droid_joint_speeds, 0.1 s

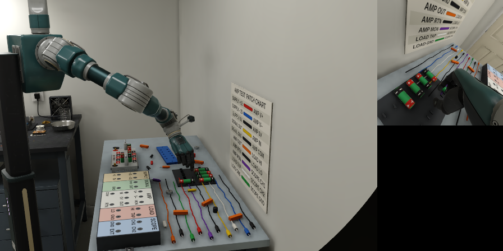R joints 47 57 -80 89 35 -88 149, 479 -406 58, 18 -3 -98, -21 -98 0, 11, tips 15 29 124, 15 65 126, 6 44 74, -10 40 66, -21 39 60. Torso joints 892. Base. Camera -447 -1554 627, 61 75 -26, 78 -63 -1

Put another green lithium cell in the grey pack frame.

[-0.04, -0.07, 0.18, -0.60, 0.19, 0.08, 0.06, 0.89, 0.000, 0.000, 0.000, 0.000, 0.000, 0.000, 0.000, 0.000, 0.000, 0.000, 0.000, 0.000, 0.000, 0.000, 0.000, 0.000, 0.000, 0.000, 0.00]
